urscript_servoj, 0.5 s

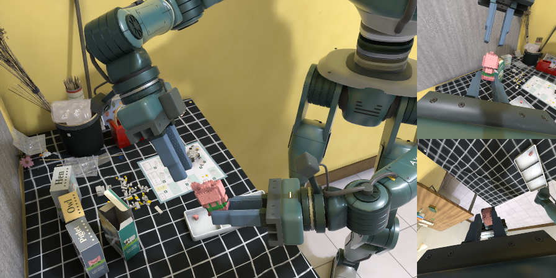R joints 64 45 -48 67 91 -86 -90, 589 -288 286, 16 51 -85, -94 -17 -28, 22. L joints 57 -13 -57 29 -56 39 -109, 595 -218 223, 23 -95 -21, -95 -17 -28, 24. Torso joints 459. Camera 936 -106 665, -72 -28 -64, -37 93 0
servoj([1.1136, 0.7826, -0.8292, 1.1665, 1.5884, -1.4990, -1.5690]) # right
rq_move(204) # right
servoj([0.9926, -0.2237, -0.9869, 0.5079, -0.9712, 0.6724, -1.9044]) # left
rq_move(200) # left
set_torso([0.459])

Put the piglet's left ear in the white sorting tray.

servoj([1.0876, 0.7592, -0.8367, 1.1609, 1.5705, -1.4638, -1.5696]) # right
servoj([0.9918, -0.2227, -0.9878, 0.5113, -0.9718, 0.6709, -1.9028]) # left
rq_move(255) # left
